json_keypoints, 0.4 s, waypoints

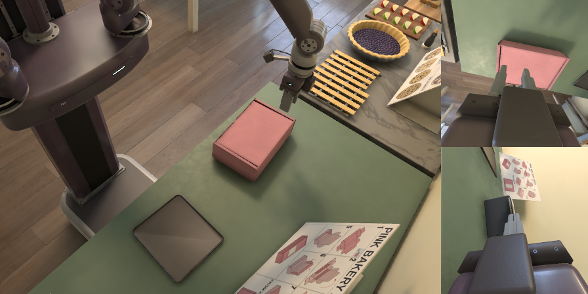R 404 -437 82, 74 67 -1, 2 -1 100, 0. L 514 366 182, -1 0 -100, 9 -100 0, 34. Base. Camera 757 -304 876, -33 48 -81, 76 64 7
{"right": {"points": [315.1, -517.7, 83.6, 403.7, -436.9, 72.4, 404.1, -437.0, 92.5]}, "left": {"points": [515.1, 366.2, 302.4, 516.8, 339.0, 182.4, 512.1, 392.8, 182.3]}, "base": [0.0, 0.0, 0.000]}

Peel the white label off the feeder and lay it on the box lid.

{"right": {"points": [299.8, -516.9, 117.2, 388.3, -435.9, 106.2, 388.7, -436.1, 126.2]}, "left": {"points": [515.2, 366.3, 302.3, 516.9, 338.9, 182.5, 512.1, 392.7, 182.2]}, "base": [0.0, 0.2, 0.000]}
